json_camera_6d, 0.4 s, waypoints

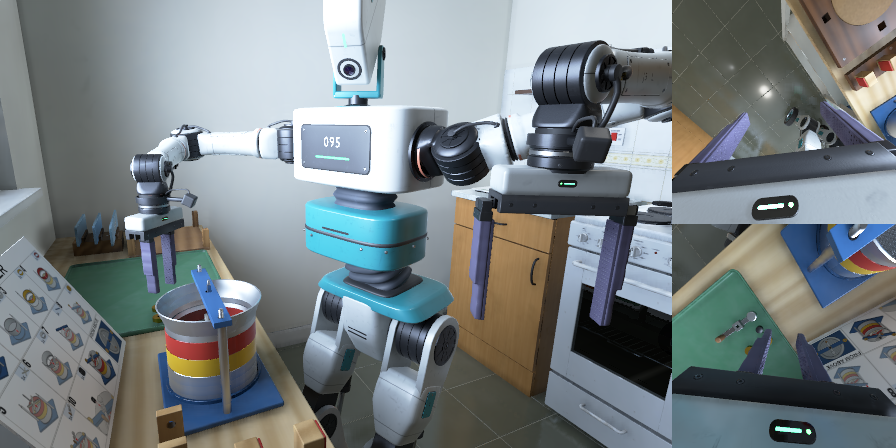R -394 134 921, -1 97 24, -29 23 -93, 45. L 238 100 476, -1 97 24, -100 -3 8, 128. Base. Camera 484, 1 -97 -24
{"right": {"position": [-0.394, 0.134, 0.921], "rotation": [0.958, 0.075, -0.278, -0.288, 0.230, -0.930], "gripper": 0.045}, "left": {"position": [0.238, 0.100, 0.476], "rotation": [-0.083, 0.238, -0.968, -0.997, -0.032, 0.077], "gripper": 0.128}, "base": [0.000, 0.000, 0.000]}

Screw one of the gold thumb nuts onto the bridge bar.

{"right": {"position": [-0.443, 0.193, 0.991], "rotation": [0.999, 0.018, -0.049, -0.052, 0.243, -0.969], "gripper": 0.045}, "left": {"position": [0.238, 0.100, 0.476], "rotation": [-0.083, 0.238, -0.968, -0.997, -0.031, 0.078], "gripper": 0.128}, "base": [0.000, 0.000, 0.000]}
